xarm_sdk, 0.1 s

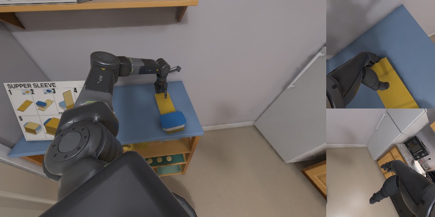R 342 -369 1179, 0 0 -100, 100 0 0, 96, tips 15 -12 123, 21 106 124, 4 106 125, -13 107 122, -28 104 102. L 490 525 897, -17 -34 -93, -43 -82 38, 69, tips 15 -6 125, 21 -90 126, 4 -88 125, -13 -89 122, -28 -91 109. Base. Head 47 45. Camera 57 60 1413, 47 52 -72, 73 -68 -2
right.set_servo_cartesian([341.6, -368.9, 1179.0, -180.0, 0.0, 90.0])
right.set_gripper_position(850)
right.move_thumb(15.0, -12.0, 123.1)
right.move_index(21.1, 105.7, 124.2)
right.move_middle(3.9, 106.2, 125.3)
right.move_ring(-12.5, 106.7, 121.6)
right.move_little(-28.2, 104.4, 102.2)
left.set_servo_cartesian([490.2, 524.6, 896.5, 157.8, -0.2, -27.9])
left.set_gripper_position(608)
left.move_thumb(15.2, -5.7, 124.7)
left.move_index(20.7, -90.3, 125.5)
left.move_middle(4.4, -88.4, 125.2)
left.move_ring(-12.5, -89.3, 121.6)
left.move_little(-27.6, -90.9, 108.6)
base.move(0.0, 0.0, 0.0)
head.move(47.0, 44.9)

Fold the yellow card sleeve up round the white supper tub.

right.set_servo_cartesian([341.5, -369.0, 1179.1, -180.0, 0.0, 90.0])
right.move_thumb(14.9, -11.9, 123.1)
left.set_servo_cartesian([487.5, 518.9, 917.1, 159.2, 0.0, -27.9])
left.set_gripper_position(606)
left.move_thumb(15.3, -5.4, 124.7)
left.move_index(20.8, -88.7, 125.5)
left.move_middle(4.4, -88.6, 125.2)
left.move_ring(-12.6, -89.1, 121.6)
left.move_little(-27.6, -91.3, 108.4)
base.move(-0.1, 0.1, 0.0)
head.move(46.8, 44.9)
